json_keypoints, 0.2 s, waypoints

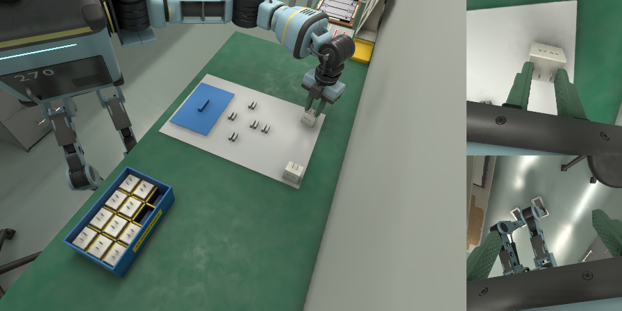R 280 -299 258, 0 0 -100, -26 -97 0, 110. L 457 685 68, 0 -1 -100, 93 37 0, 27. Base. Camera 908 152 682, -51 29 -81, 43 90 5
{"right": {"points": [279.2, -298.6, 377.5, 296.4, -235.7, 257.7, 262.9, -361.3, 257.4]}, "left": {"points": [456.7, 686.0, 188.3, 479.1, 694.1, 68.4, 435.2, 676.5, 68.3]}, "base": [0.0, 0.0, 0.000]}

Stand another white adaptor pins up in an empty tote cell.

{"left": {"points": [456.6, 686.0, 188.6, 466.5, 689.1, 68.6, 447.7, 681.6, 68.6]}}
